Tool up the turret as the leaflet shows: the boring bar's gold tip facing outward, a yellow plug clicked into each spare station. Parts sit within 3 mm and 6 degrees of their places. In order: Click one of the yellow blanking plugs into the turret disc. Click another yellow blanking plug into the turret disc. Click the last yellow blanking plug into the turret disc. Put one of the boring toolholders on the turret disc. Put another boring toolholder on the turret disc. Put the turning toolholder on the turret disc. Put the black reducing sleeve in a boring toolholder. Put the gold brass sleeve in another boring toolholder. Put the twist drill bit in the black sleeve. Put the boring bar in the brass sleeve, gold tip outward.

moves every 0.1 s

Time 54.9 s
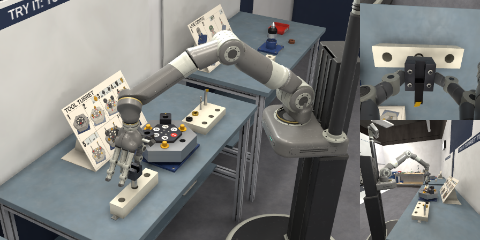C532 R456795639498600497447497415046t500464676i530608670m500533678r470606672e543686665

R511454514500518500500
R517465521500528500500i500499501
R520475524500532499500
R520482524500533499500e521482499
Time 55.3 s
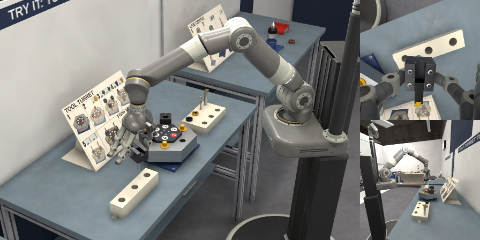C532 R463782648497600498417496445046t500464676i530607671m500533678r470605672e553675667

R519487525500533499500i500500499
R519489524500533500500
R519491525501533500500
R520493524500532499500
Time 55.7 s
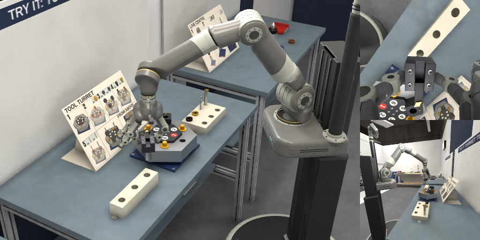C532 R471779659496600500400496494046t500464676i530602674m500533678r470605672e562668667

R519494524500532499500
R519494525500533499500
R520495524501533499500
R520496524501533500500
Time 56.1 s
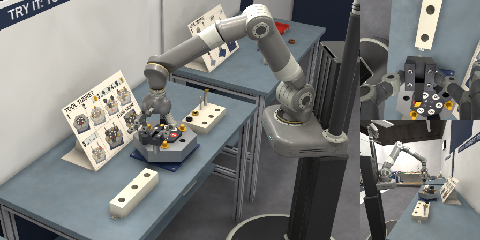C532 R480778670497600502410497544046t500464676i530602674m500533678r470605672e569664668

R519496524500532500500
R519497524500532499500
R519497524500533499500
R519498524500533500500
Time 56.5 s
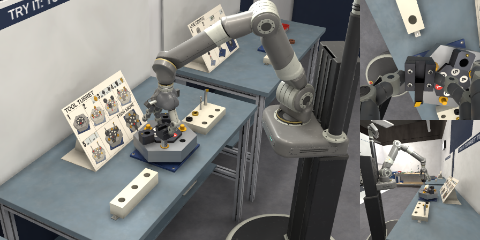C532 R488779681498600502444497583046t500464676i530602674m500533678r470605672e574661669

R519498524500532500500e509496498
R519499524500532499500e507497497
R519500524501533499500e506497501
R519500525501533499500
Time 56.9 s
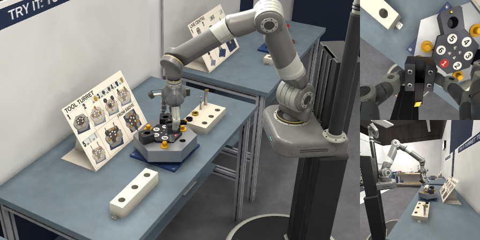C532 R496780690500600503485497599046t500464676i530602674m500533678r470605672e578659669

R519501525500532500500
R519504524500532500500
R518507522500530500500
R515509518500525500500
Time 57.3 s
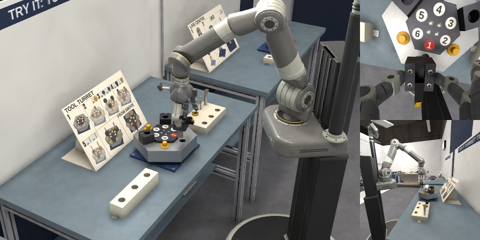C532 R505783702501600502539498592046t500464676i530602674m500533678r470605672e580658670

R510510513501517499500
R505509507501509499500
R502505502500504500500
hold
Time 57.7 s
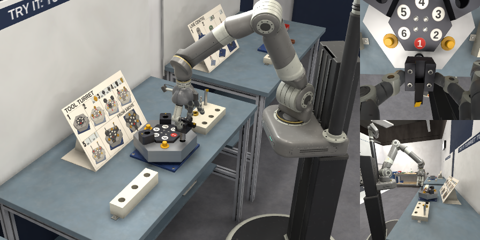C532 R507788705503600502551497586046t500464676i530602674m500533678r470605672e577659669

hold
hold
R500496500
hold
R501498500501500501500
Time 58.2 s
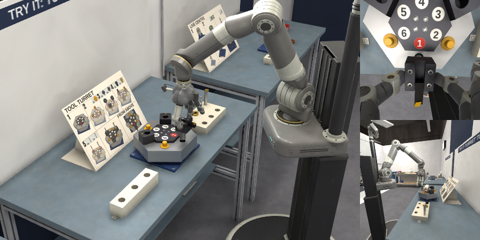C532 R507788705503600502551497586046t500464676i530602674m500533678r470605672e577659669

R501501500501500502500
R500503499
R500504500
R501507500
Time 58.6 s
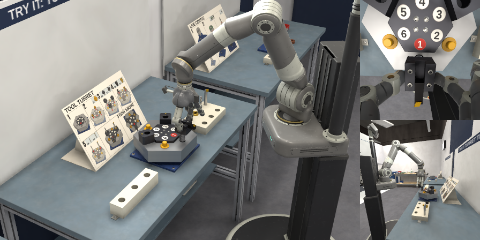C532 R507790705501600503551497586046t500464676i530602674m500533678r470605672e576660668

R501511500
R501513500
R500513500
R500512500
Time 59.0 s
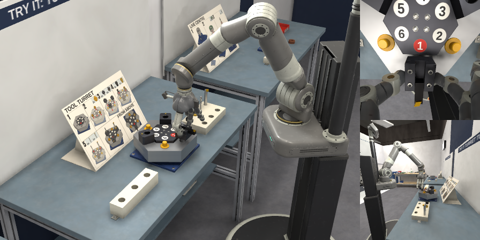C532 R507797705501600503551497586046t500464676i530602674m500533678r470605672e572662667

R501510500
R501508500
R501506500
R500502500
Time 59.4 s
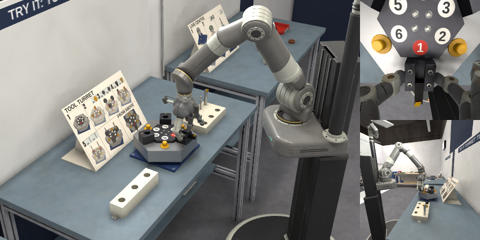C532 R507802705501600503551497586046t500464676i530602674m500533678r470605672e568665667

R500499500
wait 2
R500503500t500514497i500503498m500473492r500505497
Rt500500504i500513491m500492501r500509494
R500502500t500472507i500513492m500523506
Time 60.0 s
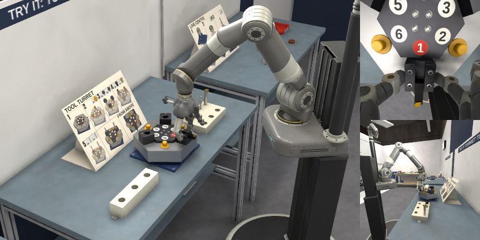C532 R507802705501600503551497586047t500463676i530602674m500533678r470609670e568665667

Rt500450502i500521485m500548503r500512490
Rt500449497i500513490m500549499r500508493
Ri500508493m500533495r500507494
Ri500506495m500519495r500507494
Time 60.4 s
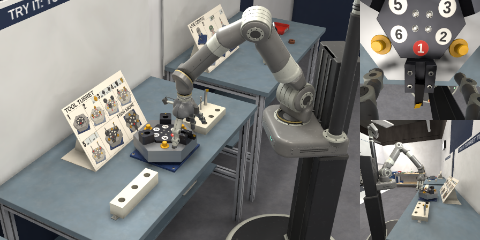C532 R507803705501600503551497586142t500414679i530620661m500580681r470619661e567665667

Rt500494498
Rt500496498r500504497
R500496500t500506499m500491500
R500490500t500510499m500489500
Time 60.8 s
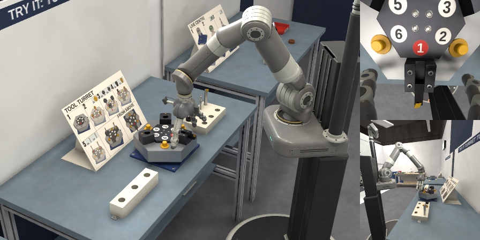C532 R507803705501600503551497586152t500410677i530625657m500588679r470625657e568665667

R501484504500498500500t500510499m500489499
R502480510500495500500t500509499m500491499
R502483518500491500500t500508499m500489499
R502490527500487500500t500507500m500488500
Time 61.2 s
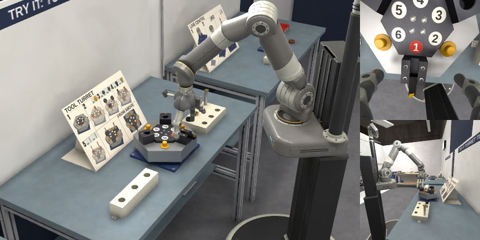C532 R508795709500600503544497590127t500422676i530625657m500573678r470625657e573661670

R503496532499485500500t500507500m500488500
R503499533499484500500t500507500m500487500
R503500533500483500500t500508500m500488500
R503500533500484500500t500508500m500488500
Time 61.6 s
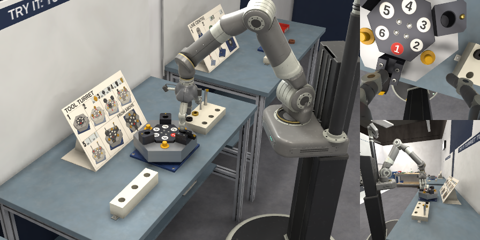C532 R509794723499600502520498598104t500430676i530625657m500558678r470625657e571660679

R504501532500484500500t500508500m500488498
R504501533500484500500t500509500m500488494
R503502533499484500500t500510500m500488489
R503504532499484500500t500510500m500487485
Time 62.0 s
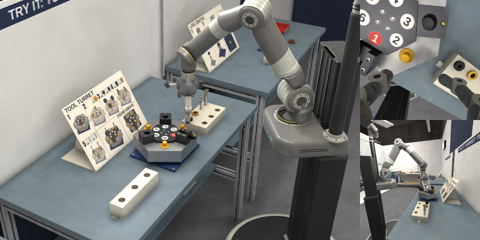C532 R511795738500600501494499600079t500439676i530625657m500542672r470625657e568662688

R503505533500484500500t500510500m500490488
R504506533500484500500t500509499m500497493
R504508532500484500500t500511493m500498498
R504511533500484500500t500512488
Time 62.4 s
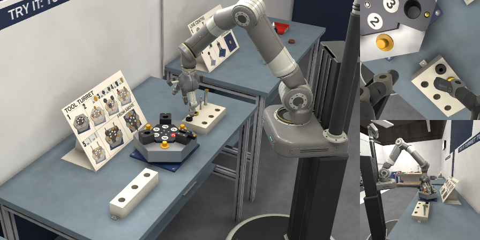C532 R512798753500600500469500595059t500451675i530625657m500533660r470625657e564665697

R503516533500484500500t500512484
R503523532500484500500t500510489m500499499
R503528527500487500500t500505500i500498501m500494498r500498501
R502529519500491500500t500496504i500500499m500500499r500499500
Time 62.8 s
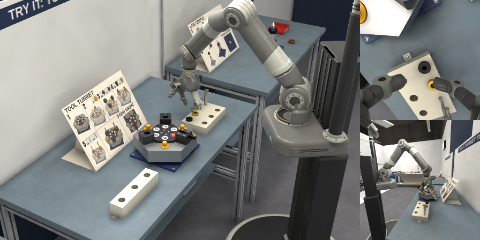C532 R514808766501600499447502585043t500464661i530624658m500531660r470624657e557671709

R501526510501495501500t500499499i500501499m500501501r500501499
R501519504501498501500t500502495m500503501
R501510500t500502498i500504496m500498500r500501500
R500503500t500504499i500499500m500492497r500494505
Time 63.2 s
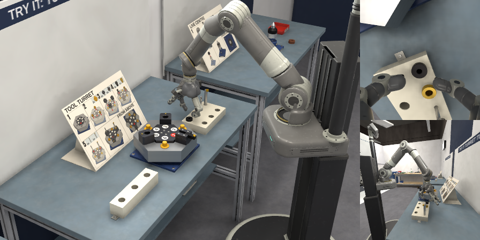C532 R514816769501600499443501582044t500464659i530622659m500531660r470626656e554676714

Rt500499499i500502498m500499499r500499501
R500500500t500501498i500503497m500503501r500501499
Ri500506494r500505496
R500503500i500503497r500504496
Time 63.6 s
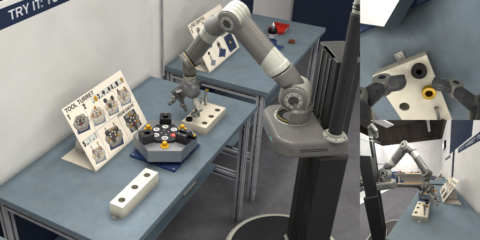C532 R514816769500600499443501582042t500465658i530619662m500531660r470623659e553676714

R500509500r500502498
R500514500i500503497
R500518499i500503497
R500516500t500506500i500507494m500495500
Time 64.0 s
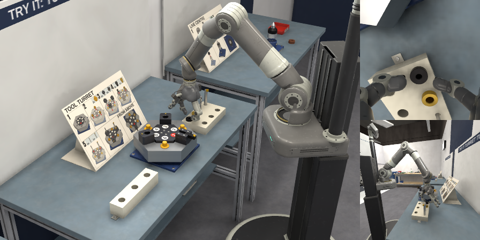C532 R514822769501600499443501582043t500466658i530617664m500532660r470625657e551679716

R500511500i500508493
R500505500t500506500m500495500
R500502500t500504500m500495500
R500501500t500498500m500495500
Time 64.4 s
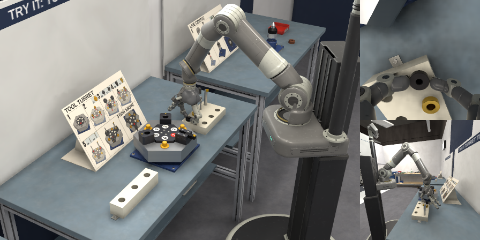C532 R514825769500600499443501582032t500471658i530621660m500526660r470625657e550681717

Rm500495500
Rt500501499i500503497m500497499
Rt500507497i500499500m500491496r500494505
Rt500512495i500496503m500484492r500493506
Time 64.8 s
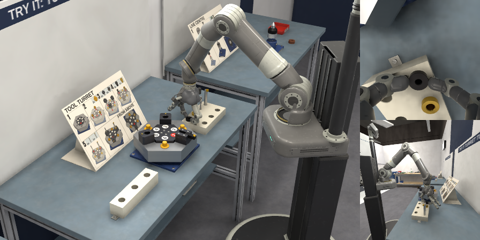C532 R514825769500600499443501582029t500471658i530620661m500523660r470624658e550681717

Rt500512495i500493505m500483491r500493506
Rt500513495i500494504m500481491r500492506
Ri500496503r500492506
R500499500r500492506
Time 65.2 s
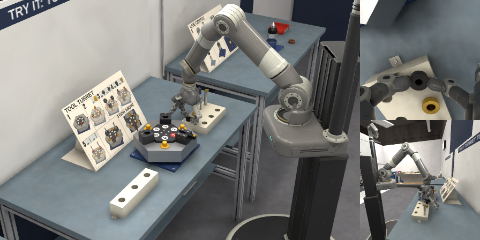C532 R514825769501600499443501582026t500473657i530607671m500522659r470614666e550681717

R500496500i500501499r500492505
R500491500r500492505
R500483500r500493504
R500474500t500514493m500481491r500492504
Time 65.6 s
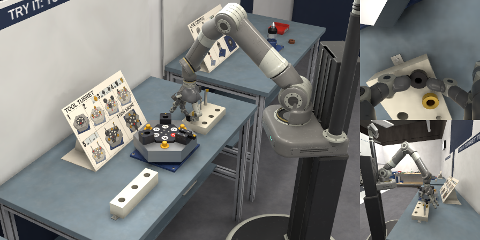C532 R514822769500600499443501582025t500473658i530604673m500521659r470605672e552678715

R499464499
R497456497500499500500r500494503
R493452491500498499500i500505497m500481490r500495502
R487454483500497499500
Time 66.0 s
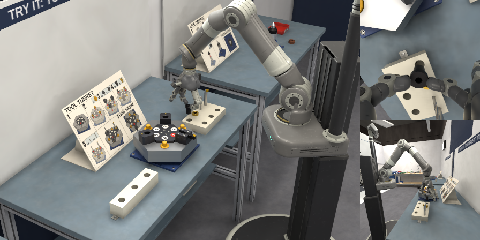C532 R513803767500600500442500581025t500473658i530603673m500521660r470598675e559670709

R480460474500495499500
R475469466499493500500
R471477461499492500500
R469485459500491499500
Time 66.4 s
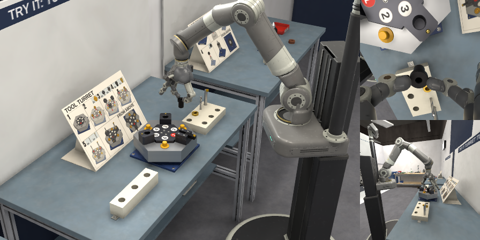C532 R502789753500600499434500576025t500473658i530608671m500521660r470595676e564664700

R468491457500491499500
R468496457500492500500
R468498457500492500500
R468500457500491500500
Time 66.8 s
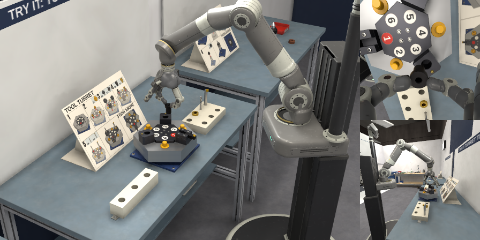C532 R488786734501600500425501566025t500473658i530608671m500521660r470595676e561666693

R467501456499491501500e486510483
R468502457499492501500e485511483
R470503459500492500500e486511486
R473505463500492500500
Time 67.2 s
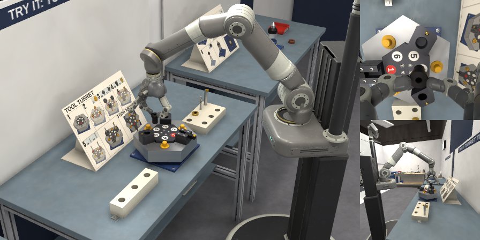C532 R473788715501600500417501556025t500473658i530608671m500521660r470595676e554671686

R479507473500494501500
R487508483500497501500
R494506492
R498502497
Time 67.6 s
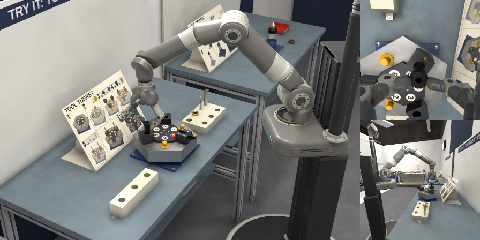C532 R467791707501600500414501551025t500473658i530608671m500521660r470595676e550675683

hold
hold
hold
R500501500501499500500
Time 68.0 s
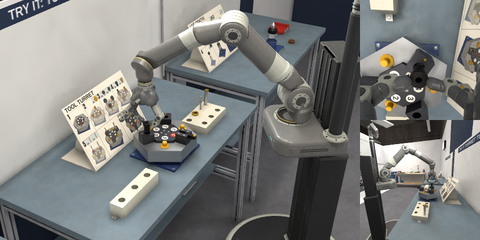C532 R467791706500600500414500551025t500473658i530608671m500521660r470595676e550675683

R500503499502499499500
R501506499
R500508500
R500510501
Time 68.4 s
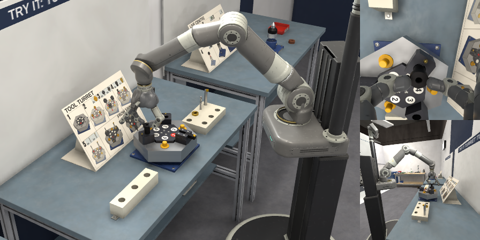C532 R467794706501600502413500550025t500473658i530608671m500521660r470595676e549676682

R500512500
R500513500
R500512500
R500510500
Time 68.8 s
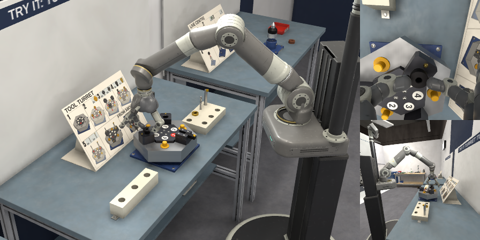C532 R467799706502600502413500550025t500473658i530608671m500521660r470595676e547678682

R501507500
R501504500
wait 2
R500501500t500507497m500490495
R500500500t500500501m500499500
Rt500498500m500501500
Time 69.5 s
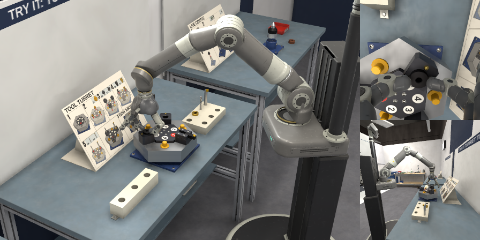C532 R467801706501600502414500550025t500473659i530608671m500521660r470595676e546679682

Rt500497500m500503500
Rt500495500m500505500
Rt500492500i500505497m500509500r500508496
Rt500494500i500511492m500509500r500516491
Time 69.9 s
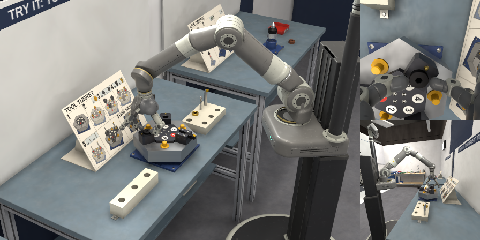C532 R467801706501600502413500550037t500468658i530609670m500528660r470599674e546679682

R500496500m500506500r500517491
R500489500t500499500i500507495r500516490
R505486507500499500500i500505495r500513490
R515489521500497500500i500506495r500511491
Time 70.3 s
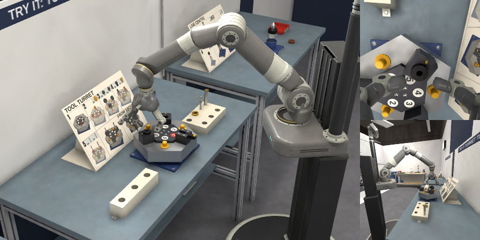C532 R467797707501600502413500549043t500465658i530617663m500532660r470616664e548677683

R524493534500495500500i500507494
R529496541499494500500r500505496
R530498542499493500500i500502498
R530499542500493500500
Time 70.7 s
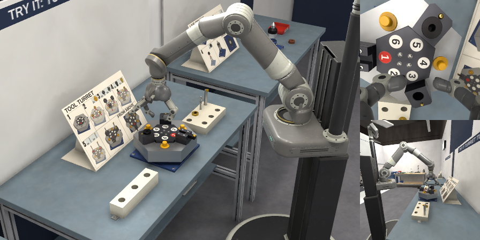C532 R481795726500600501408500540043t500466658i530624658m500532660r470624657e555671691

R531499542500493499500
R531499542500493499500i500502498
R530500543500494500500i500503497
R530501543500494500500
